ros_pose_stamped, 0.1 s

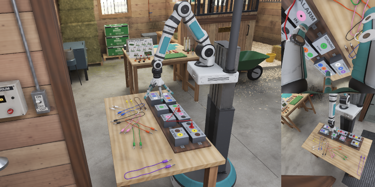R 429 63 183, 0 0 -100, 26 -97 0, 158, tips 0 -90 146, 113 -37 129, 53 73 146, -53 73 146, -110 -35 132. Base. Camera 563 1540 891, 0 -91 -42, -100 3 -5
pose: {position: {x: 0.4290, y: 0.0628, z: 0.1832}, orientation: {x: -0.991, y: -0.131, z: 0.000, w: 0.001}}
gripper: {position: 0.1581}
thumb: {thumb_x: 0.0000, thumb_y: -0.0898, thumb_z: 0.1465}
index: {index_x: 0.1128, index_y: -0.0367, index_z: 0.1289}
middle: {middle_x: 0.0532, middle_y: 0.0727, middle_z: 0.1464}
ring: {ring_x: -0.0530, ring_y: 0.0730, ring_z: 0.1464}
little: {little_x: -0.1097, little_y: -0.0353, little_z: 0.1322}
base: {forward: 0.0000, left: 0.0000, turn_left: 0.000}

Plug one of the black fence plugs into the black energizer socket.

pose: {position: {x: 0.4290, y: 0.0631, z: 0.1832}, orientation: {x: -0.991, y: -0.131, z: 0.000, w: 0.001}}
index: {index_x: 0.1128, index_y: -0.0368, index_z: 0.1288}
middle: {middle_x: 0.0532, middle_y: 0.0724, middle_z: 0.1462}
ring: {ring_x: -0.0526, ring_y: 0.0724, ring_z: 0.1464}
little: {little_x: -0.1131, little_y: -0.0366, little_z: 0.1287}
base: {forward: 0.0292, left: -0.0044, turn_left: 0.000}
